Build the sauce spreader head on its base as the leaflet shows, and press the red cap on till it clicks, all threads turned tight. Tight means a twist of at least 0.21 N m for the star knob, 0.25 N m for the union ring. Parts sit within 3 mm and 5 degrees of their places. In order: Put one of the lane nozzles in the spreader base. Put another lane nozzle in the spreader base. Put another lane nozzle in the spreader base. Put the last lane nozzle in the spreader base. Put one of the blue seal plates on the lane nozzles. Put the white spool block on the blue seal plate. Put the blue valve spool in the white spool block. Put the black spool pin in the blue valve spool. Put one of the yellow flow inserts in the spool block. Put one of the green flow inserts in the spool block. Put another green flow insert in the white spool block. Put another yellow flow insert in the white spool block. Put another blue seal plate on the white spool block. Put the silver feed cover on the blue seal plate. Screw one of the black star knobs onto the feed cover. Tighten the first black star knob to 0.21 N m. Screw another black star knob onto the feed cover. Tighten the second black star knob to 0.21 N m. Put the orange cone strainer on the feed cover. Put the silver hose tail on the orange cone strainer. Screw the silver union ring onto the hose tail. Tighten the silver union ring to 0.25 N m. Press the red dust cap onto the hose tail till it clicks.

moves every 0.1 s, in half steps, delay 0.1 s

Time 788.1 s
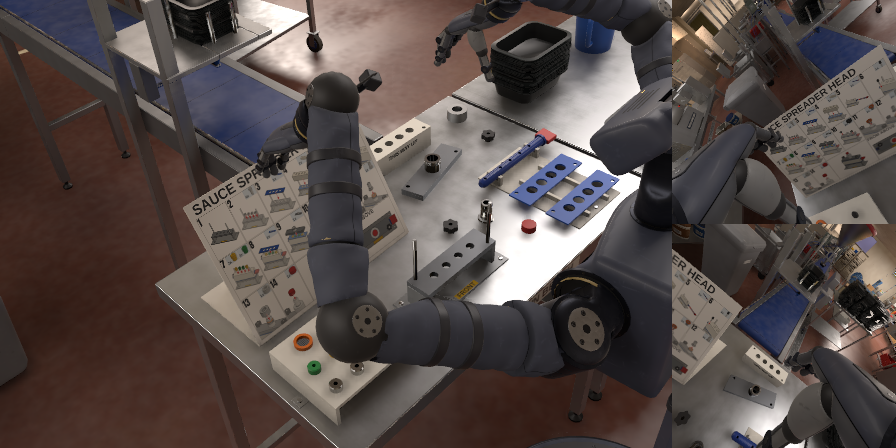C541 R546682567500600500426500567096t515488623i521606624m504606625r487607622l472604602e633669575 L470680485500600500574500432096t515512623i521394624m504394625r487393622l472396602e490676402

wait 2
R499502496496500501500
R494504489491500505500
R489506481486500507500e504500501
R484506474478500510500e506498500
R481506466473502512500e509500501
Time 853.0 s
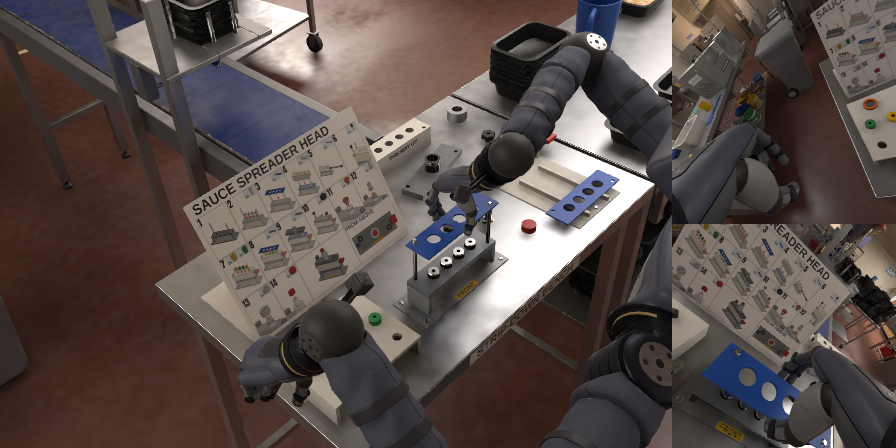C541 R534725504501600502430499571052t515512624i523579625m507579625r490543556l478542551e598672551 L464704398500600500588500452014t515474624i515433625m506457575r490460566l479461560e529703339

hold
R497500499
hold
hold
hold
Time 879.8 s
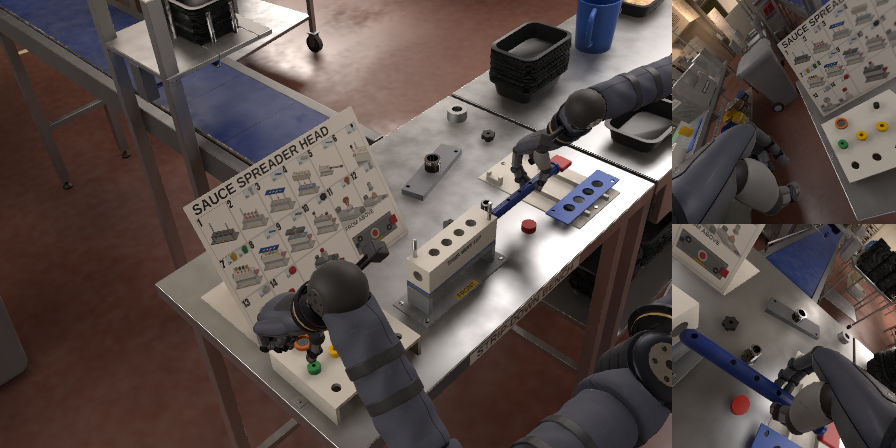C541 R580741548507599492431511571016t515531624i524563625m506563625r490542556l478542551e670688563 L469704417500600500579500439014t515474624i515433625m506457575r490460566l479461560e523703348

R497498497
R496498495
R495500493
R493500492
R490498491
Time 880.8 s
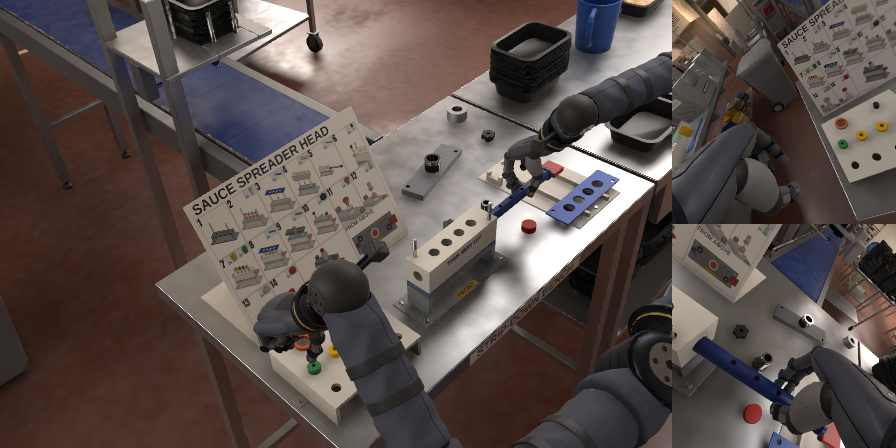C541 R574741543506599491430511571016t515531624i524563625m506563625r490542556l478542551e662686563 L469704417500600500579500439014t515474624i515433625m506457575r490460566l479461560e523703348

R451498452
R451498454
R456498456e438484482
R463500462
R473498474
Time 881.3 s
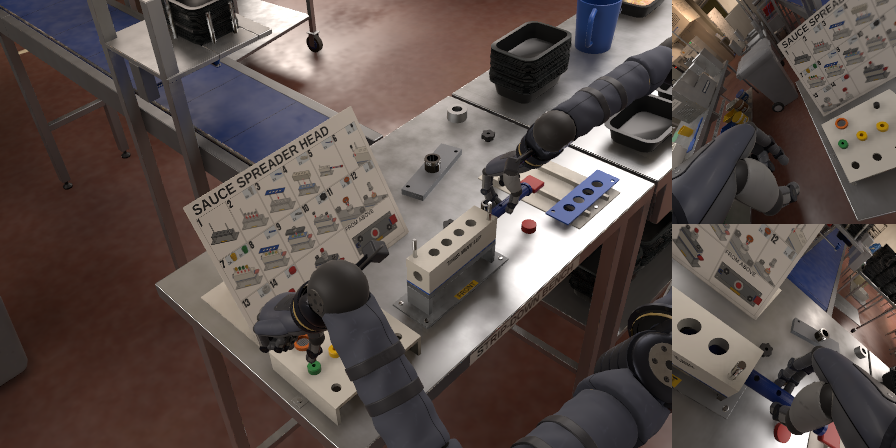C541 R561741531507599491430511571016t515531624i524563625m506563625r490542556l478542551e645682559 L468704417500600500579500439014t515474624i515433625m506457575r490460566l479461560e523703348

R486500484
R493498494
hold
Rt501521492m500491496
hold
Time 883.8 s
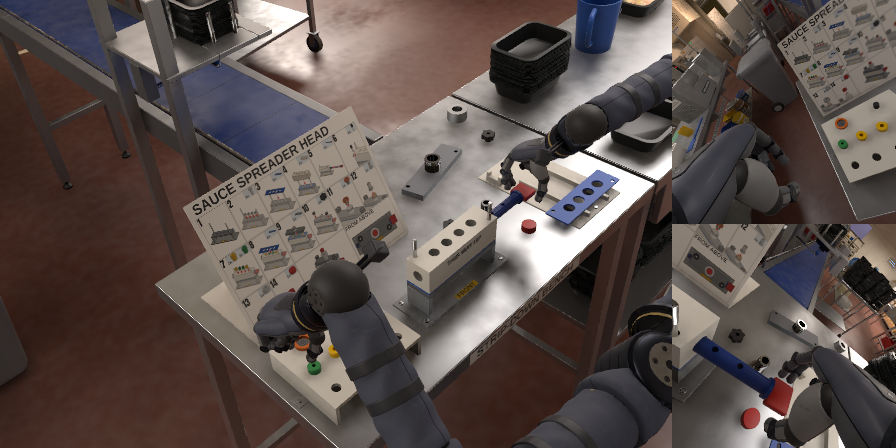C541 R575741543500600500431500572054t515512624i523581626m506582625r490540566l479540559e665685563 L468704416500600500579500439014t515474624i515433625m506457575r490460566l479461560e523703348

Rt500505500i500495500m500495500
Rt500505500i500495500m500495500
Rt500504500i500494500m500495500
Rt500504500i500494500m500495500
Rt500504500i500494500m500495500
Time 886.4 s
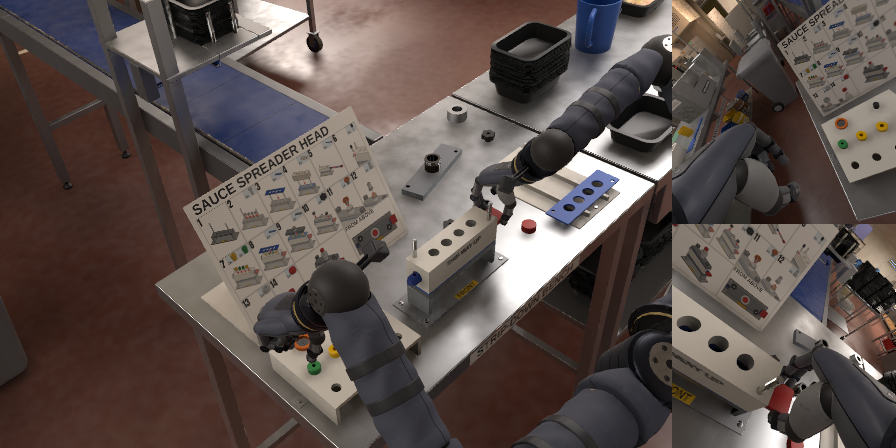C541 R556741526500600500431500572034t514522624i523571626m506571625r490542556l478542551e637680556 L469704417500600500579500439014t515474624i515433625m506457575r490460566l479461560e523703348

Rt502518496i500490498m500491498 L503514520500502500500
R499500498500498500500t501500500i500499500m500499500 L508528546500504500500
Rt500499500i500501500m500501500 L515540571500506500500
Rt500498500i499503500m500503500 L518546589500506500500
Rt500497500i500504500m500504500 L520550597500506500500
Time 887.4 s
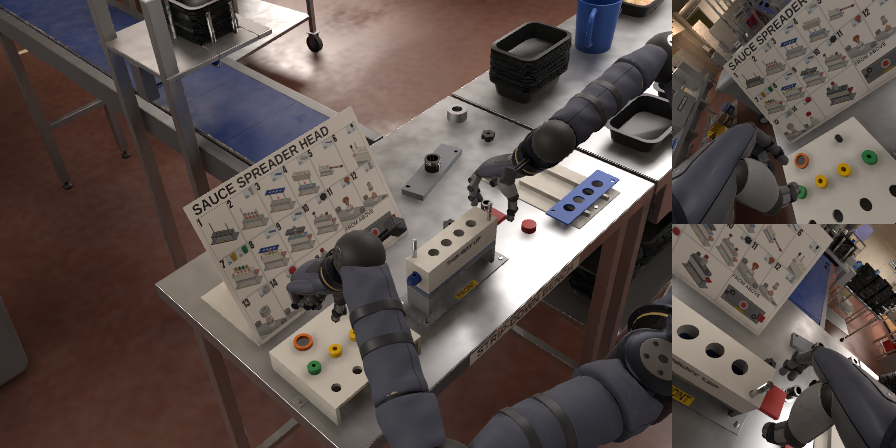C541 R557735526500600500430500572067t515505625i524588626m506588626r490541561l478540554e638678556 L476724454500600500573500432014t515474624i515433625m506457575r490460566l479461560e514701362

R558436547r500500502 L519554593501508502500e475498560
R565442555500502500500r500500502 L519560587501508502500e478504557
R567448556r500500502l500500502 L515558565
R567454556r500500502e589504506 L508550540502502499500
R569456556r500500502 L504528516
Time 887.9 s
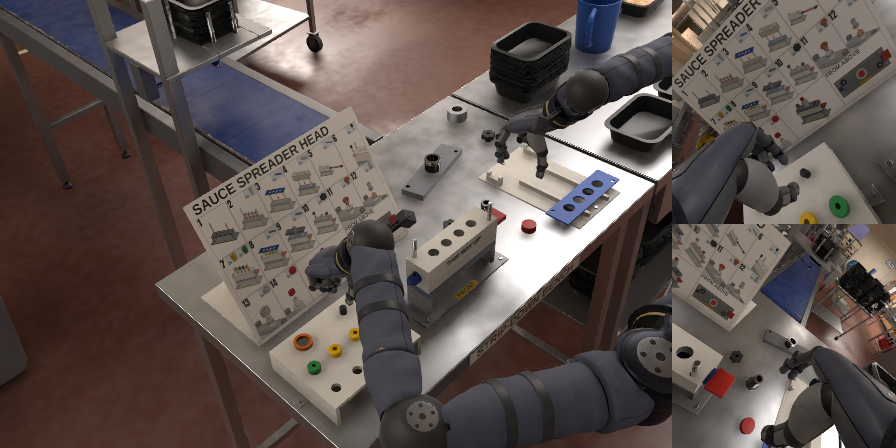C541 R573719539500600500431500572070t515504625i524589626m506589626r490541564l479539559e659676559 L481739476500600499569500428014t515474624i515433625m506457575r490460566l479461560e508701378

R571456555
R573458559500502500500 L502500499
R571462561 L500500500
R571466561
R573468561e568528488
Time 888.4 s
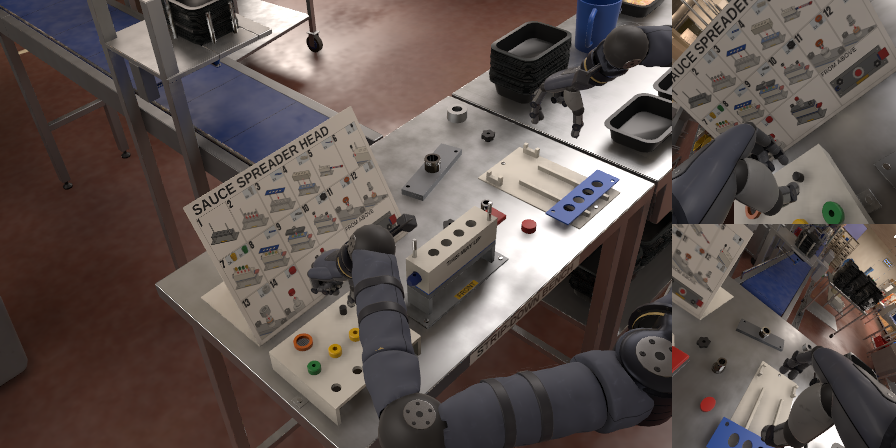C541 R592708555499600499432500573070t515504625i524589626m506589626r490541566l479539560e682682559 L481742477500600500569500427014t515474624i515433625m506457575r490460566l479461560e507702379

R573472561502502499500e563526486
R570480557e555530486
R555496546e545528488
R538510533e531524491
R519510517
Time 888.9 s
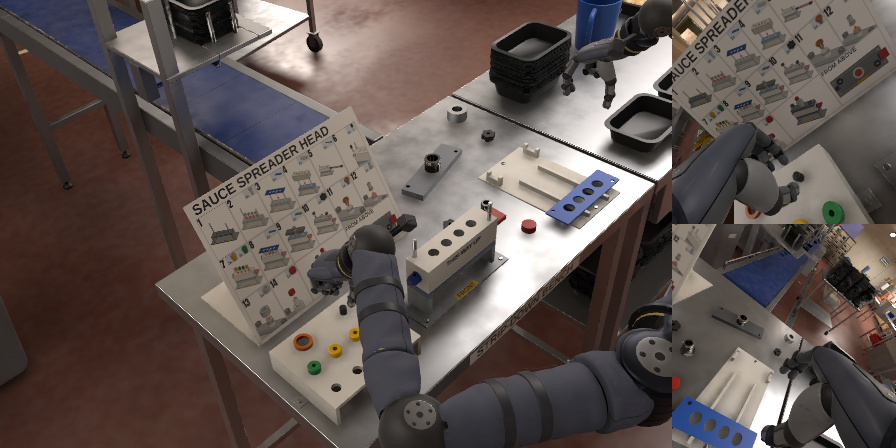C541 R608703569499600500432500574070t515504625i524589626m506589626r490541566l479539560e698690556 L481742477500600500569500427014t515474624i515433625m506457575r490460566l479461560e507703379

hold
hold
hold
R500500500 L500508500
L499516498
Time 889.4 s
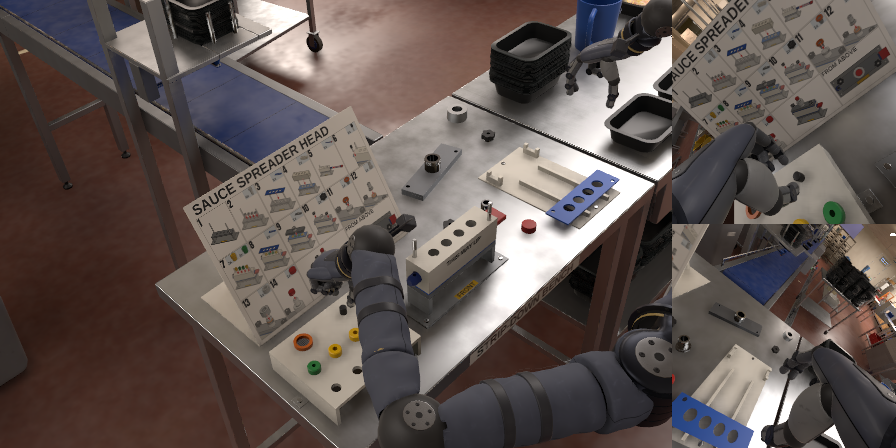C541 R611705571500600500432500574070t515504625i524589626m506589626r490541566l479539560e700692555 L481742477500600500569500427014t515474624i515433625m506457575r490460566l479461560e507703379

L499526498
L499528498
L500526500
L500520500
L500512500
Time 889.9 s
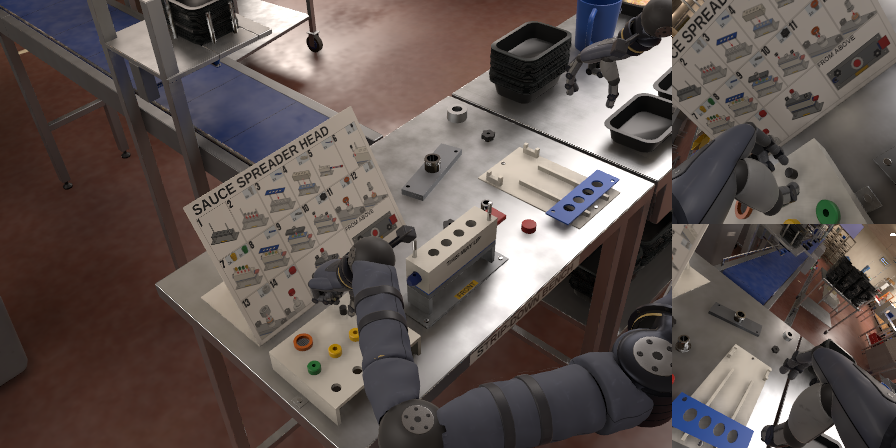C541 R611705571500600500432500574070t515504625i524589626m506589626r490541566l479539560e700692555 L481749477500600500569500428014t515474624i515433625m506457575r490460566l479461560e507705379

hold
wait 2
Lt500496500i500503500
hold
Lt500496500i500504500
Lt500496500i500504500
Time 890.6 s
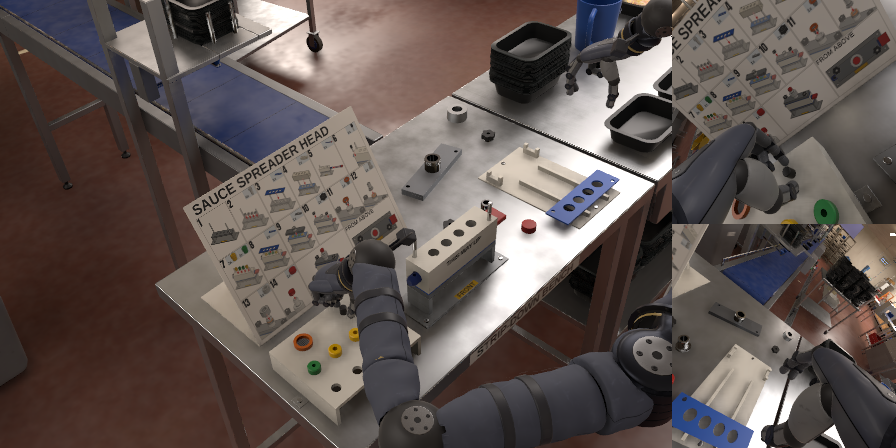C541 R611705571500600500432500574070t515504625i524589626m506589626r490541566l479539560e700692555 L481749477500600500569500428010t515471624i515435625m506457575r490460566l479461560e507705379

Li500504500
Lt500497500i501504500
Lt500497500i501504500
Lt500497500i500501500
Lt500499500i500502500
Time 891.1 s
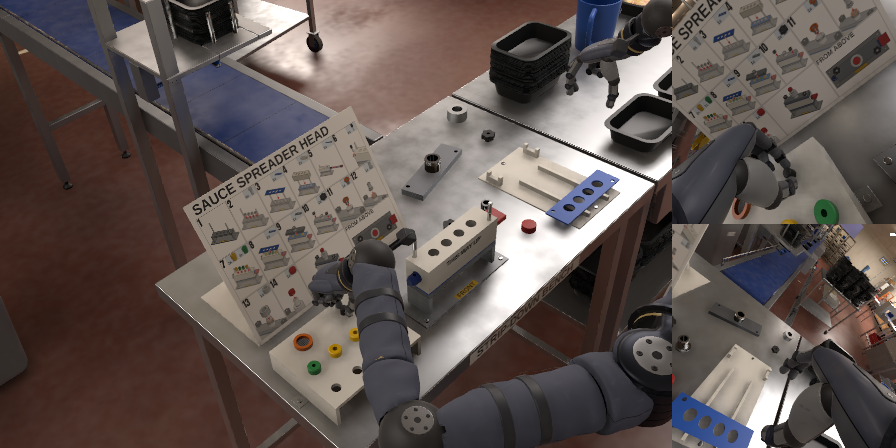C541 R611705571500600500432500574070t515504625i524589626m506589626r490541566l479539560e700692555 L481749477500600500569500428003t515467624i516440626m506457575r490460566l479461560e507705379

Lt500494498i501507497m500500498r500500499l500500499
Lt501489496i502513495m500500497r500500497l500500497
Lt501487496i502514495m500500497
L502486499t501487496m500500497r500500497l501500497
L502462499i502512496m500500497r500500497
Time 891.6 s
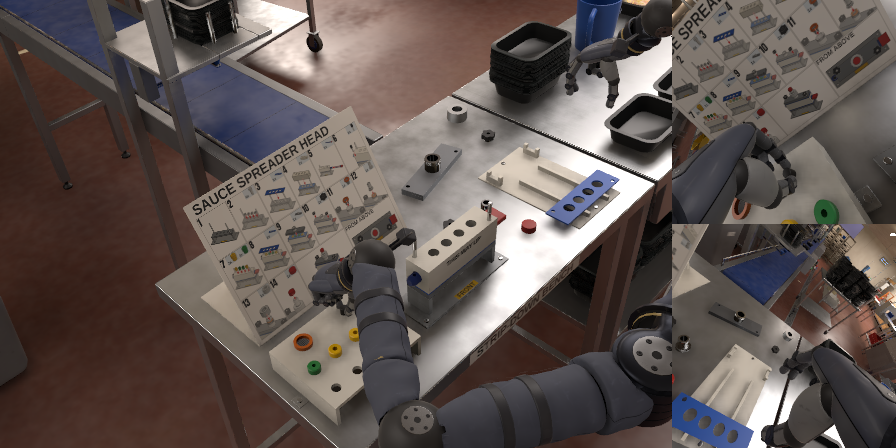C541 R611705571500600500432500574070t515504625i524589626m506589626r490541566l479539560e700692555 L481749477500600500569500428001t515466624i516442625m506457572r490460563l479461557e507705379

L511436500m500500497r500500497l501499498
L527416505m500500497r500500497l500500498e501466508
L553414511
L576426515m500500497r500499497l500500498
L591446516
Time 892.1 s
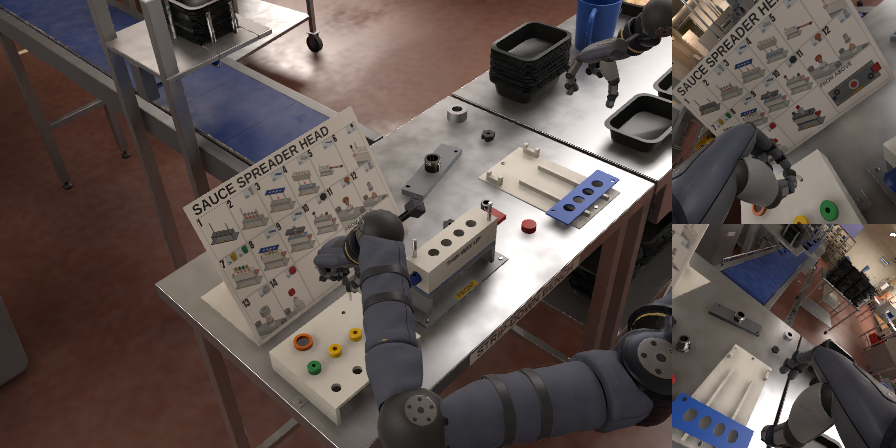C541 R611705571500600500432500574070t515504625i524589626m506589626r490541566l479539560e700692555 L487733478500600501569501427001t515465624i516442625m507456568r490460559l479461554e507699380

L599462519m500500497l500499498
L587482517
L562508512m500499498r499499499l500499499e499486522
L534518507
L515514501
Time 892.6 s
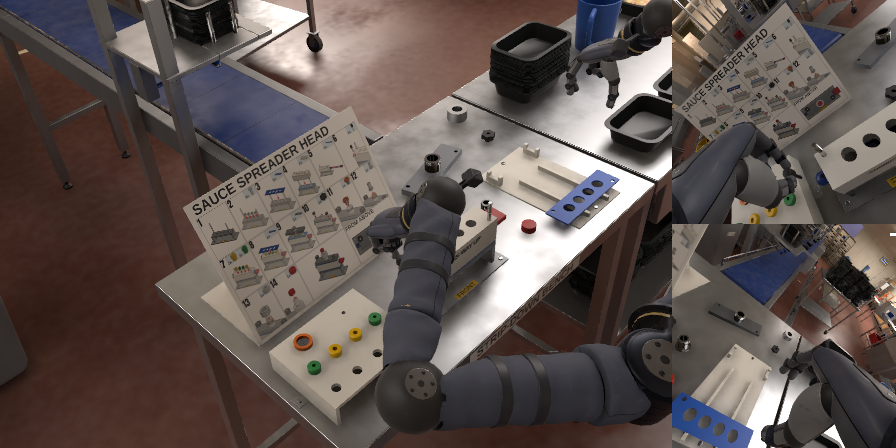C541 R611705571500600500432500574070t515504625i524589626m506589626r490541566l479539560e700692555 L509725482499600500569501428001t515465624i516442625m507456564r490459557l478459552e507693387

L506506500m500500499r500498499l500499499
hold
hold
hold
L507502506
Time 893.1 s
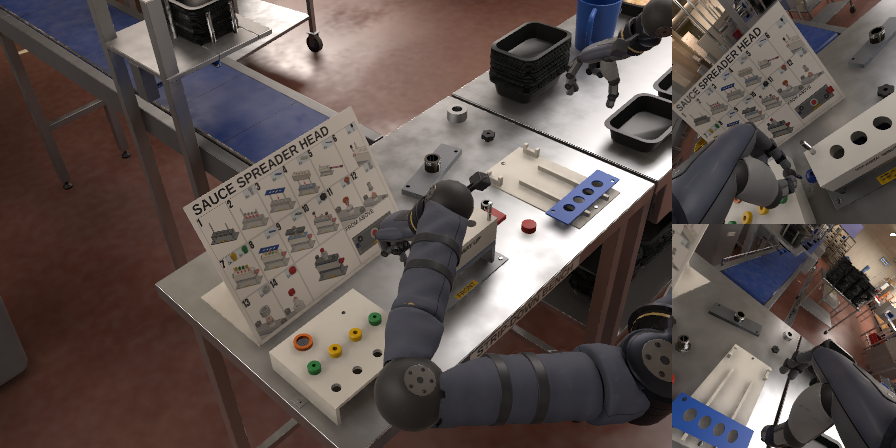C541 R611705571500600500432500574070t515504625i524589626m506589626r490541566l479539560e700692555 L511727482500600500569500428002t515465624i516442625m507455563r490457556l478458550e507693387

L512502510
L514500514
L514500514
hold
L503502503
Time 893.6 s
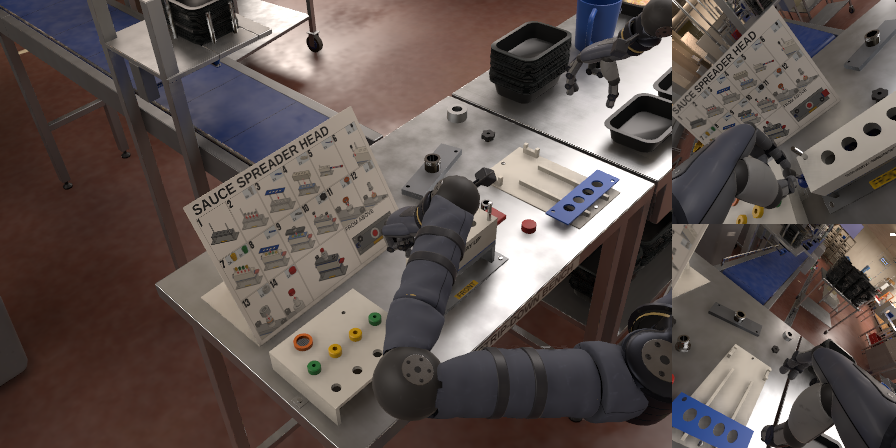C541 R611705571500600500432500574070t515504625i524589626m506589626r490541566l479539560e700692555 L514727485500600500569500427002t515465624i516442625m507455563r490457556l478458550e506693391

L500502500
L499504498
hold
L500504500
L500504500
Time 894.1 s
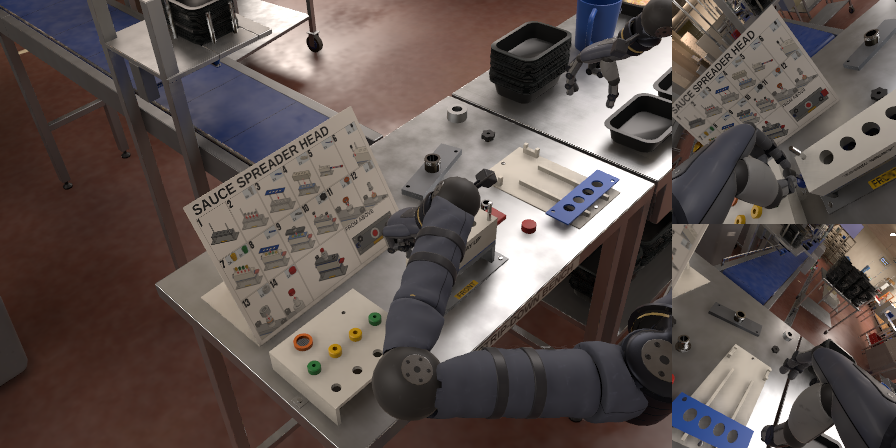C541 R611705571500600500432500574070t515504625i524589626m506589626r490541566l479539560e700692555 L514728485500600500569500428002t515465624i516442625m507455563r490457556l478458550e506693391

L500508500
L500512500
L500514500
L500518500
L502524499
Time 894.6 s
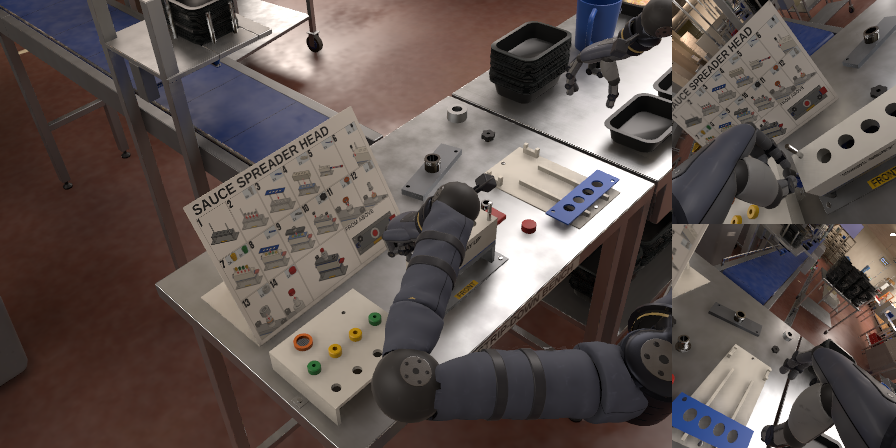C541 R611705571500600500432500574070t515504625i524589626m506589626r490541566l479539560e700692555 L514730486500600500569500428002t515465624i516442625m507455563r490457556l478458550e506694391

L502524499
L500518500
L500512500
L500508500
L500504500
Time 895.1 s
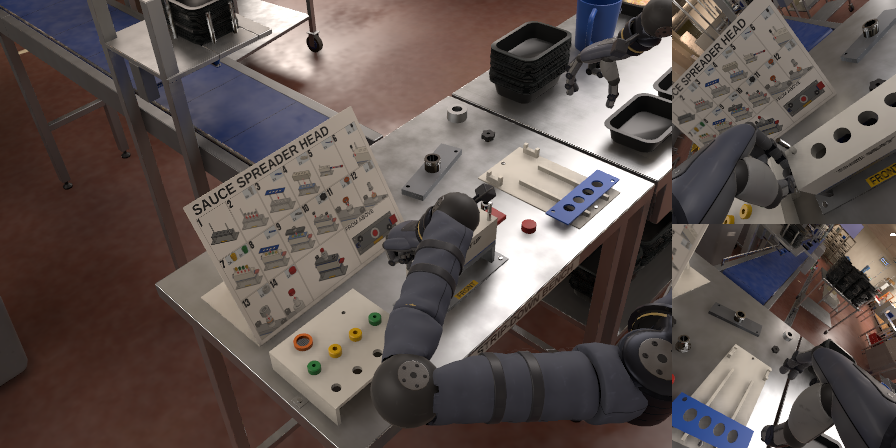C541 R611705571500600500432500574070t515504625i524589626m506589626r490541566l479539560e700692555 L514736485500600500569500428002t515465624i516442625m507455563r490457556l478458550e506696391

Lt503487496
hold
hold
Lt501494498i501506498
L500500500500498500500t499500500i500501500
Lt500502500i500499500
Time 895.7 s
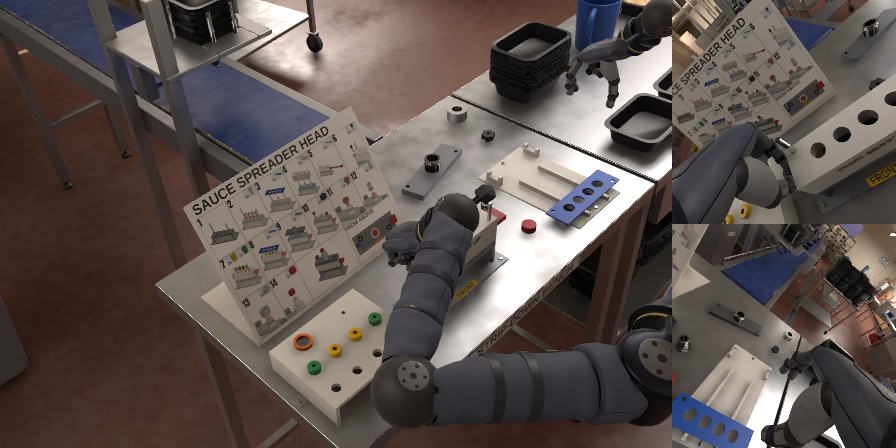C541 R611705571500600500432500574070t515504625i524589626m506589626r490541566l479539560e700692555 L514736485500600500569500427002t515465624i516442625m507455563r490457556l478458550e506697391

L500496500500500500500t500503500i500497500
L499480498t500503500i499496500
L493462494t500505500i499494500m500500502r500501502l500501501
L471456474t500505500i499495500m500503504r500503503l501502505e508484469
L447462453m500501507r500501505l500501504
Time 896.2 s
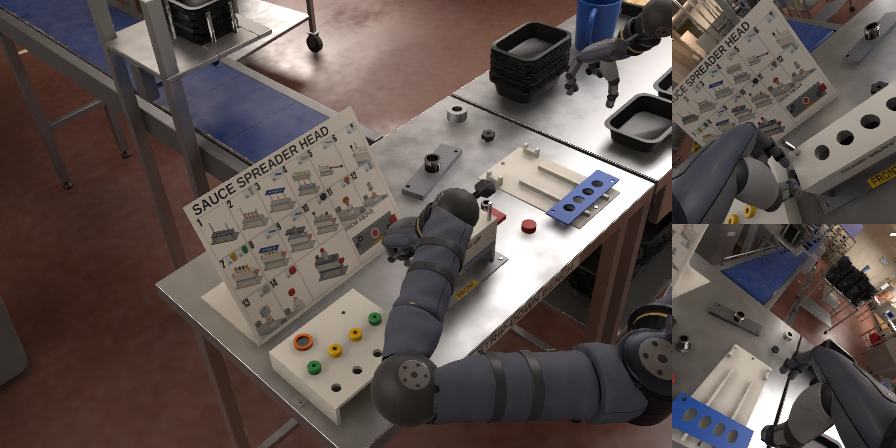C541 R611705571500600500432500574070t515504625i524589626m506589626r490541566l479539560e700692555 L514733485500600500569500428008t515469624i516438625m507455563r490457556l478458550e506695390

L431476440i500498500m500500504r500501503l501502504
L429490441m500500503r500500502l501501504
L444506452m500500502r500500502l501501504
L463514469r500500502
L484512485m500500502r500500502
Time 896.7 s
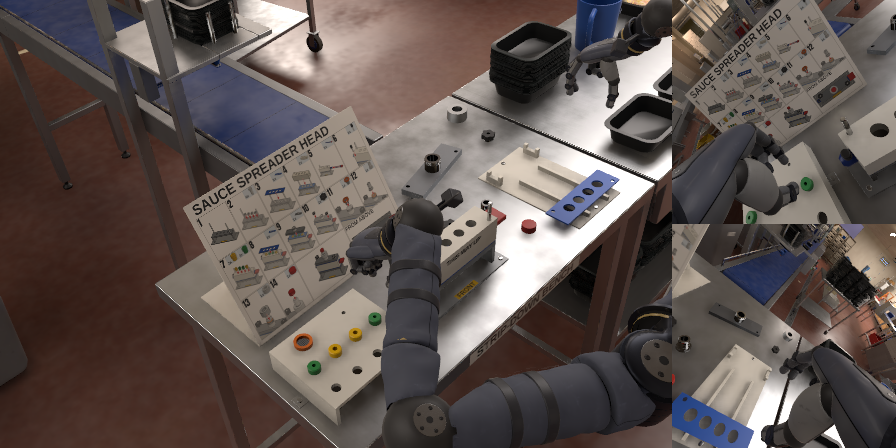C541 R610705571500600500432500574070t515504625i524589626m506589626r490541566l479539560e700692555 L498727471500600500569500428014t515474624i515433625m507457570r490459562l479461558e509698375

Lm499500502r500500502l500500501
Lm499500502r500500502
Lm500500502r500500502
hold
Lt500504501i500495501m500500505
Lt500516502i500482502m499495523
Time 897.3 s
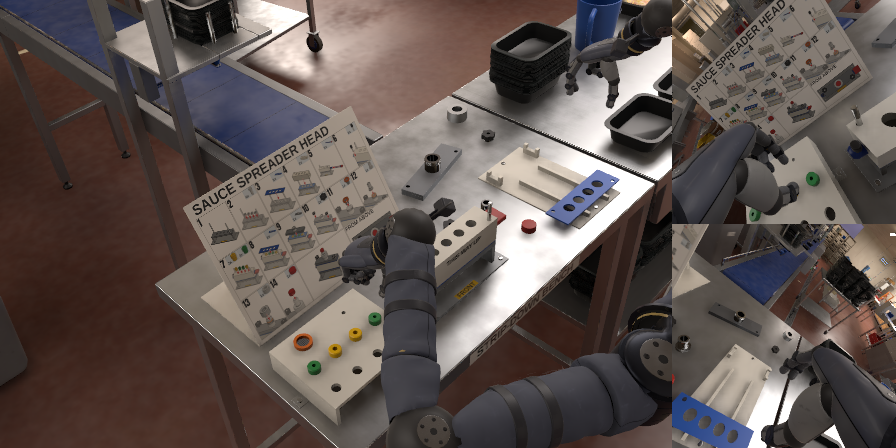C541 R611705571500600500432500574070t515504625i524589626m506589626r490541566l479539560e700692555 L496728469500600500569500428014t515474624i515432625m507458573r490459565l479461559e510699373

Lt500529501i502472501m498474543
Lt500532498i506472498m497447544
Lt500523497i506480497m500444527
Li506490498m502466507
Lm503484500
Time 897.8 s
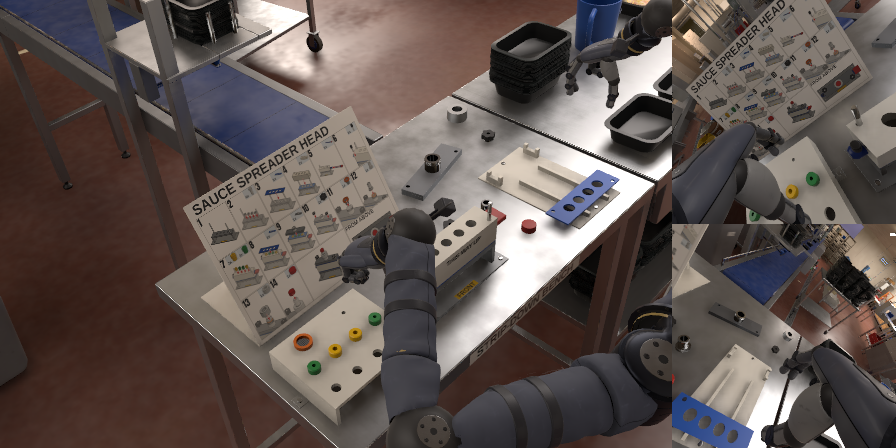C541 R611705571500600500432500574070t515504625i524589626m506589626r490541566l479539560e700692555 L496728469500600500569500428089t515508624i520398625m504410626r490459565l479461559e510699373

hold
L497502499t500497501i501504501m501505500
L485508488t500488502i500511501m500511500
L472516476t500484501i500510500m500511500
L457526463i500507499m500511500
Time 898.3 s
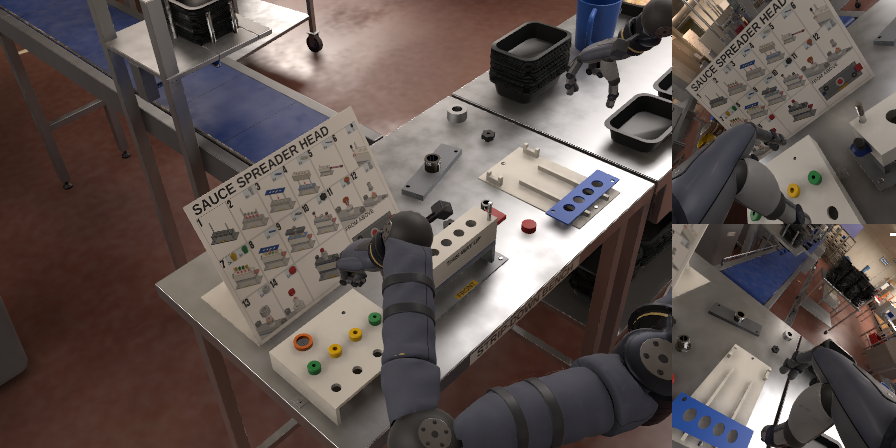C541 R611705571500600500432500574070t515504625i524589626m506589626r490541566l479539560e700692555 L494730468500600500569500428085t515504625i523405627m507404626r490459565l479461559e510699372

L444532452t500492499i500507499m500512500
L438536448t500488500i500510500m500512500
L443538448t500486500i500511500m500512500
L457538463t500488500i500511500m500511500e516510469
L473534478t500492500i500510500m500506500e510504481
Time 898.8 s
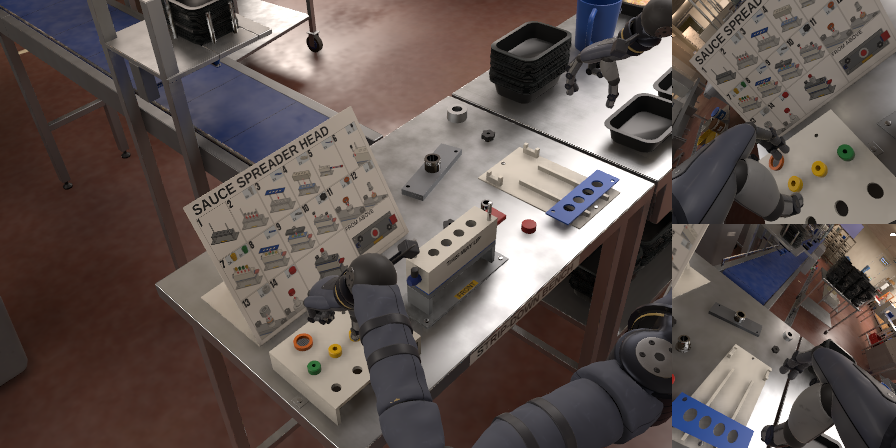C541 R611705571500600500432500574070t515504625i524589626m506589626r490541566l479539560e700692555 L479739455500600500569500428049t515484624i523419626m507422626r490459565l479461559e514705361

L488518490t500498500i500505500m500504500
Lt500502500i500501500m500501500
Lt501497499i500502499m500504499
Lt500498500i500502500m500501500
L500502500t500495499i500503499m500503499
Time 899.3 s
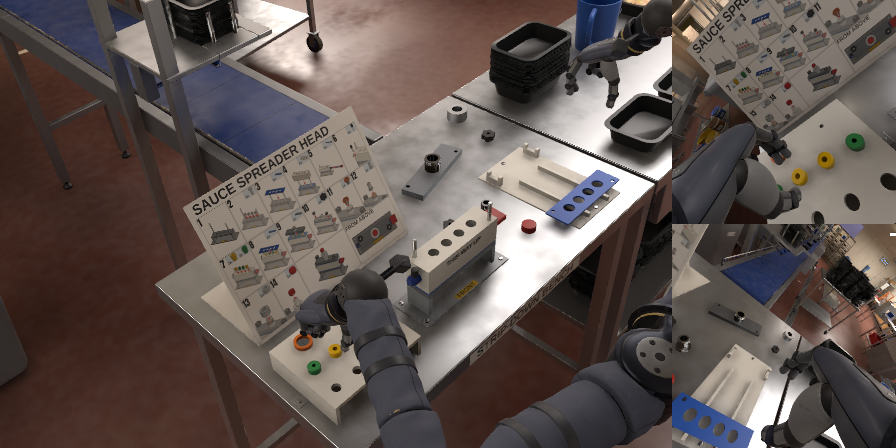C541 R611705571500600500432500574070t515504625i524589626m506589626r490541566l479539560e700692555 L477742454500600500569500428039t515481624i523426625m507428625r490459565l479461559e516706359

L502508499t501491499i500505500m500504499r500500498l501499498
L502516499t500501500i501500500m500499500r500501501l501500500
L500524500i500498501l500500501
L500528500l500500501
L500526500i500499500
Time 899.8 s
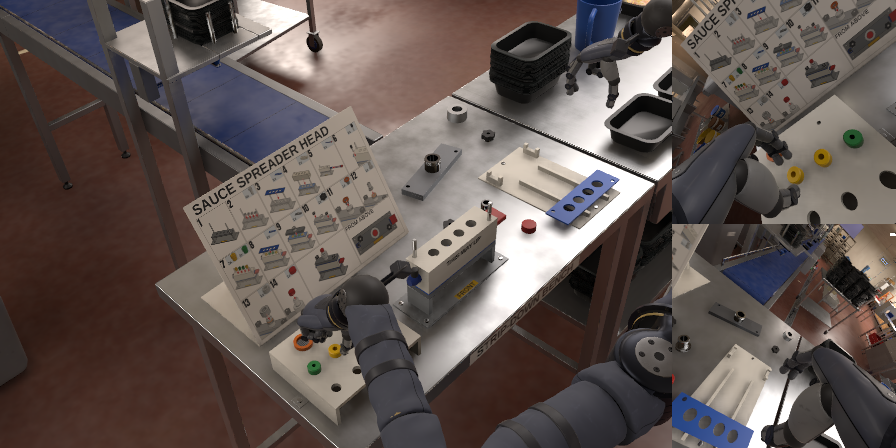C541 R611705571500600500432500574070t515504625i524589626m506589626r490541566l479539560e700692555 L477746454500600500569500428034t515478624i524428626m507429625r490460566l479461560e516706359

L500520500
L502512499
hold
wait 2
Lt500495500i500505500m500505500
hold
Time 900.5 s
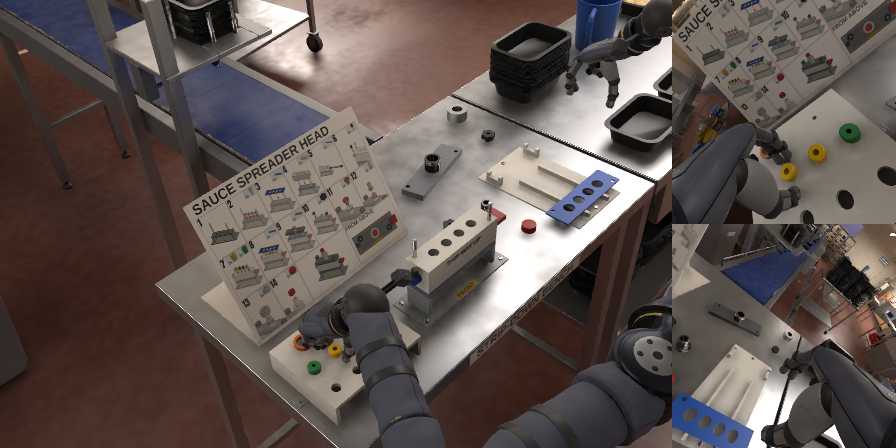C541 R611705571500600500432500574070t515504625i524589626m506589626r490541566l479539560e700692555 L477750453500600500569500428036t515479624i524428625m507428625r490460566l479461560e516707358

Li500505500m500505500
Lt500497500i500505500m500505500
Lt500497500i500505500m500505500
Lt500497500i500505500m500505500
Lt500497500i500505500m500501500
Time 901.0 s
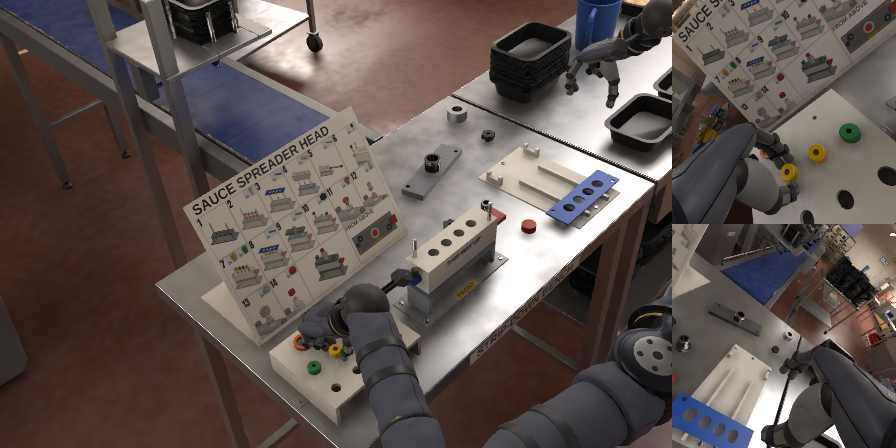C541 R611705571500600500432500574070t515504625i524589626m506589626r490541566l479539560e700692555 L477750453500600500569500428022t515473624i524436625m507436625r490460566l479461560e516707358

Lt500496500i500501500
Lt500496499i499502499m500503499r500499499
Lt501492498i499504498m499506498r500500497l500500498
L500488500t501492497i499506498l501500497
L500466500t501491498m500506498r500500497
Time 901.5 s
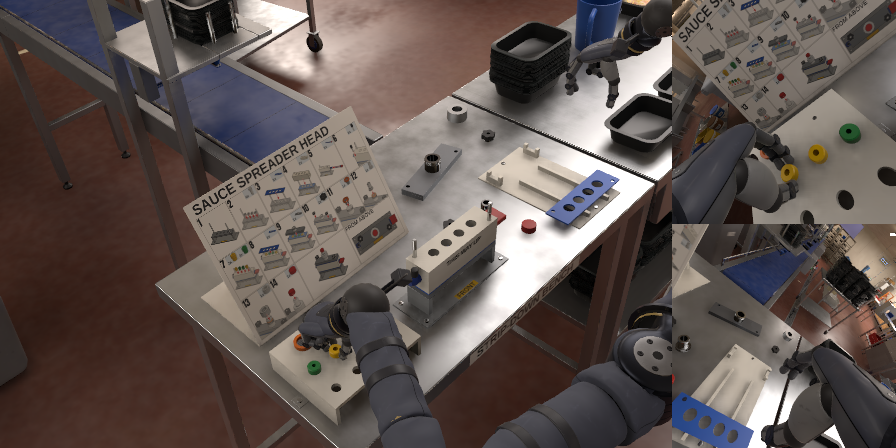C541 R611705571500600500432500574070t515504625i524589626m506589626r490541566l479539560e700692555 L477750453500600500569500428018t515471624i524438625m506437625r490460565l479461559e516707358

L498442513500502500500i499506499r500500497l501500497
L494426536r500500497
L500426559498502501500i499505499r500500497l500500498
L519436574498504501500r500500497l500500498e472468568
L538446580500506500500e477464566
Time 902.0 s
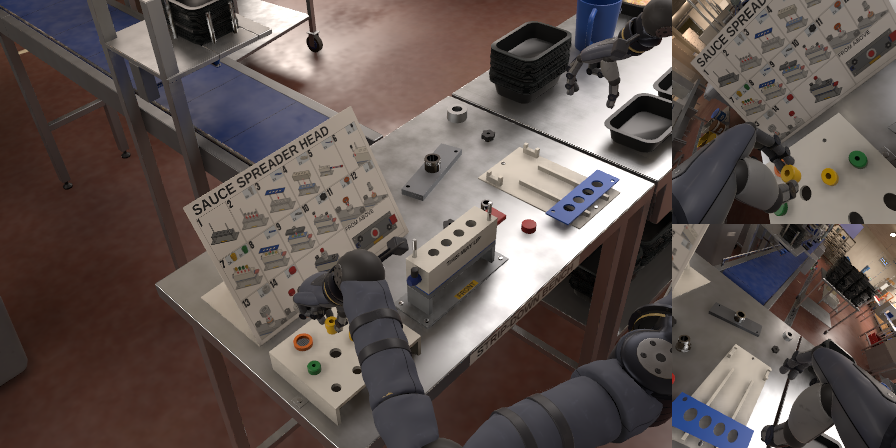C541 R611705571500600500432500574070t515504625i524589626m506589626r490541566l479539560e700692555 L477735460500600500568500427017t515471624i524439626m507438625r490460560l479461555e512703366

L550454580r500499498l500499498
L560462578500504500500
L564468577500506500500
L568474575500506500500r499499499l500499499
L574478573500506500500e496470570
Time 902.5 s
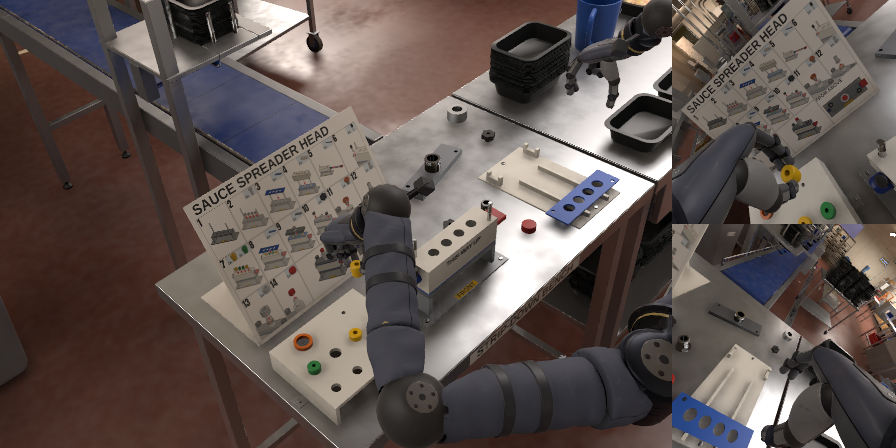C541 R611705571500600500432500574070t515504625i524589626m506589626r490541566l479539560e700692555 L490723482500600500565500424017t515471624i524439626m507438625r491459558l479460552e507695385

L577482572502506499500e499470568
L578486567502506499500t501490497r500499499l500499499e503476571
L581492564500506500500e505480573
L583494563500506500500e510478573
L586498560500506500500e513478572
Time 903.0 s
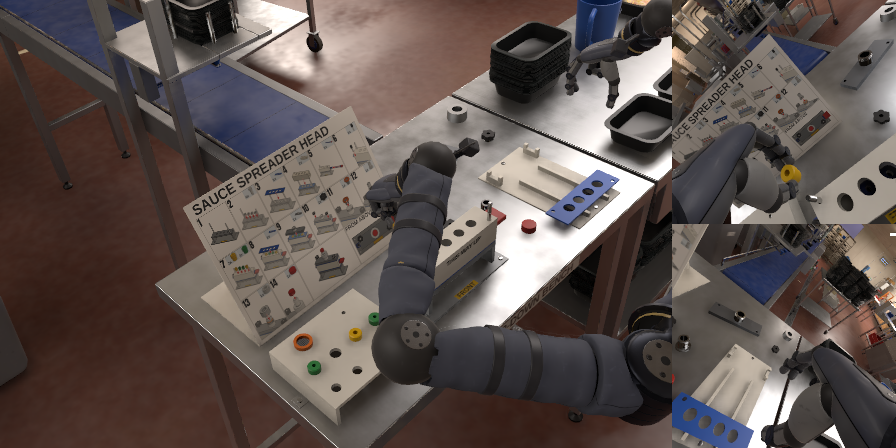C541 R611705571500600500432500574070t515504625i524589626m506589626r490541566l479539560e700692555 L511719500500600500561500420017t515471624i524439626m507438625r490458556l478458551e507688404

L590506554500506500500e515482571
L593514545502506499500e515490565
L593524532502506499500e517494558
L578530516500504500500
L555530499500502500500
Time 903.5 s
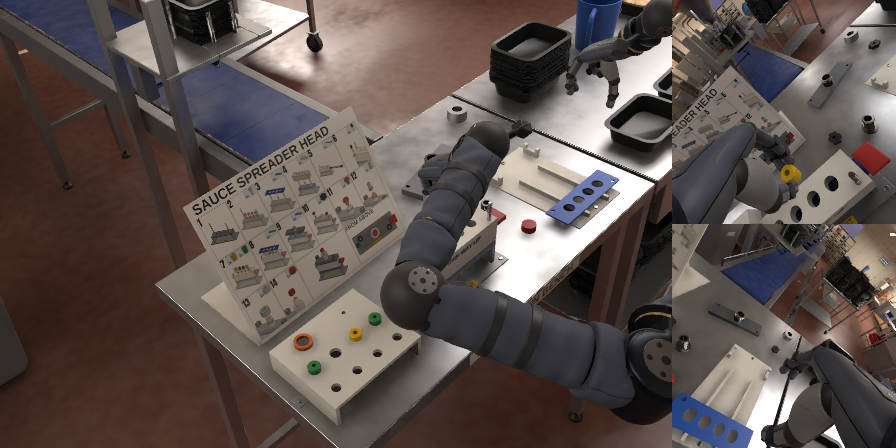C541 R611705571500600500432500574070t515504625i524589626m506589626r490541566l479539560e700692555 L535722514500600500556500417017t515471624i524439626m507438625r490458556l478458551e511684422

L533524490
L516514490
L505506496
hold
hold
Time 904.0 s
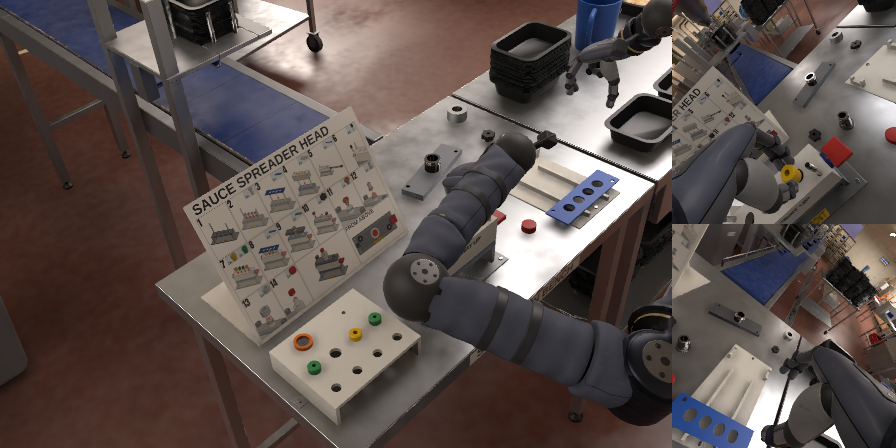C541 R611705571500600500432500574070t515504625i524589626m506589626r490541566l479539560e700692555 L544727513500600500555500417017t515471624i524439626m507438625r490458556l478458551e512685425

hold
hold
L498502501501502497500
L498506501
L498506501
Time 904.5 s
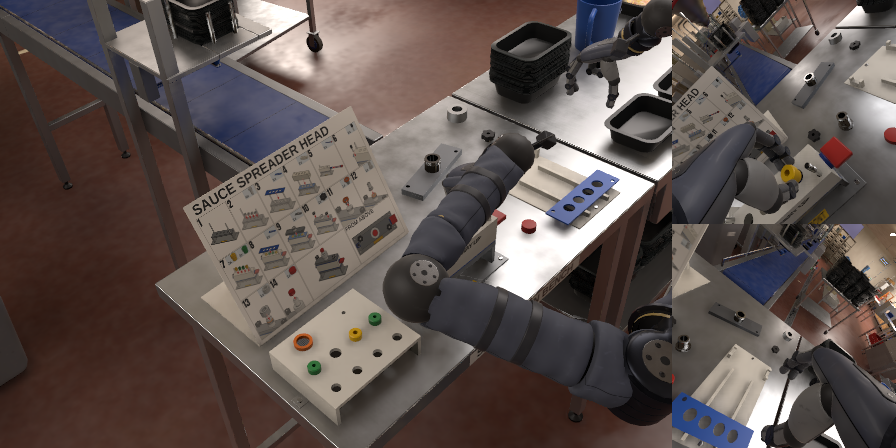C541 R611705571500600500432500574070t515504625i524589626m506589626r490541566l479539560e700692555 L544728513501600500555500416017t515471624i524439626m507438625r490458556l478458551e511685425

L500506500
L500506500
L500506500
L500510500
L500514500
